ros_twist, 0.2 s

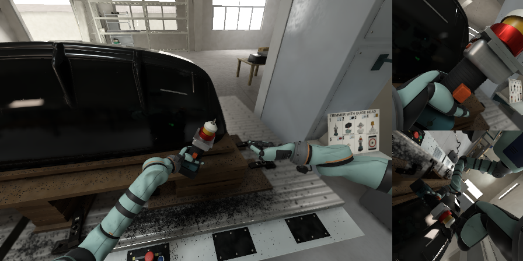R 490 -79 543, 76 64 -8, -64 77 0, 0, tips 18 37 67, 15 40 105, 5 36 63. L 527 86 412, 33 -86 -38, -94 -34 -4, 20, tips 7 -12 106, 21 -47 99, 4 -42 98. Base. Head 11 34. Camera 82 17 849, 81 16 -57, 20 -98 0

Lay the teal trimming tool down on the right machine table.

right_twist: {linear: {x: 0.000, y: 0.000, z: 0.000}, angular: {x: -0.01, y: 0.01, z: -0.01}}
right_gripper: {position: 0.000}
right_thumb: {thumb_x: 0.000, thumb_y: 0.000, thumb_z: 0.000}
right_index: {index_x: 0.000, index_y: 0.000, index_z: 0.000}
right_middle: {middle_x: 0.000, middle_y: 0.000, middle_z: 0.000}
left_twist: {linear: {x: -0.113, y: 0.162, z: -0.199}, angular: {x: 0.81, y: 0.09, z: 0.22}}
left_gripper: {position: 0.005}
left_thumb: {thumb_x: 0.000, thumb_y: 0.000, thumb_z: 0.000}
left_index: {index_x: 0.000, index_y: 0.000, index_z: 0.000}
left_middle: {middle_x: 0.000, middle_y: 0.000, middle_z: 0.000}
cmd_vel: {linear: {x: 0.000, y: 0.000}, angular: {z: 0.00}}
head: {pan: 0.00, tilt: 0.00}
